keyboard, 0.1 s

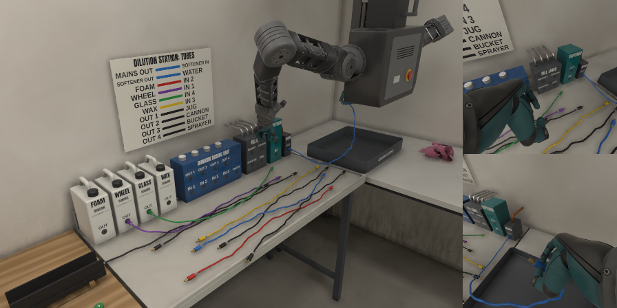R 639 513 1856, -15 89 -44, -74 20 64, 1, tips 20 36 106, 19 59 108, 6 46 63, -10 44 56. L 158 533 1376, 43 89 13, 59 -17 -79, 10, tips 17 -29 106, 18 -65 108, 7 -44 74, -10 -40 66. Base. Camera 789, -1 39 92, 100 3 0

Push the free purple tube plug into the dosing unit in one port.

R> x1 L> x1
